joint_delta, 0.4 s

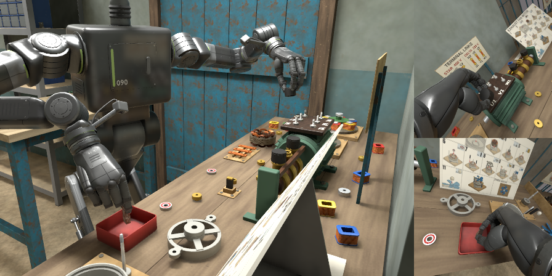R joints 56 66 -66 126 -137 61 -106, 443 -218 71, 2 27 -96, 100 -9 0, 3, tips 16 34 124, 17 59 125, 7 45 63, -10 42 56, -22 42 51. L joints 139 105 -117 132 76 -56 25, 397 362 251, 32 -12 -94, -93 15 -34, 24, tips 14 -27 124, 24 -66 125, 6 -67 125, -10 -43 56, -22 -42 51. Torso joints 269. Camera 1002 -451 414, -74 60 -32, 63 78 1

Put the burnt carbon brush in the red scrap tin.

R475492490484466476508497t502515495i502486495m500500500r500500500l501499501 L500500500500500500500485t502481494i498509497m500508498r500500500l500500500
